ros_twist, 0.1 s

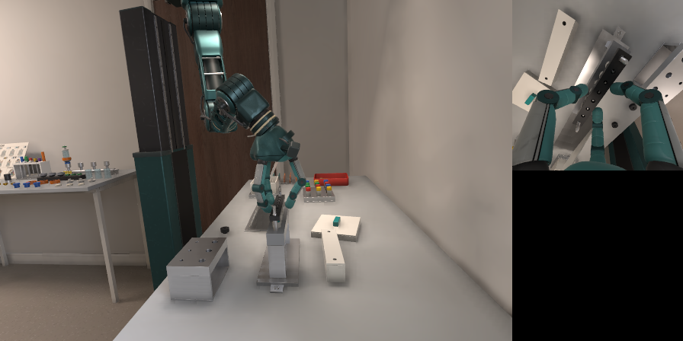R 349 -354 138, 0 0 -100, -100 -7 0, 42, tips 0 -26 153, 27 16 152, -27 16 153. Base. Camera 459 -938 317, -25 95 -18, 97 24 -7

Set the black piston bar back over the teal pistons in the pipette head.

twist: {linear: {x: 0.067, y: 0.008, z: 0.115}, angular: {x: 0.00, y: 0.00, z: 0.00}}
gripper: {position: 0.074}
thumb: {thumb_x: 0.000, thumb_y: -0.042, thumb_z: -0.005}
index: {index_x: 0.031, index_y: 0.017, index_z: 0.000}
middle: {middle_x: -0.037, middle_y: 0.019, middle_z: -0.005}
cmd_vel: {linear: {x: 0.000, y: 0.000}, angular: {z: 0.00}}
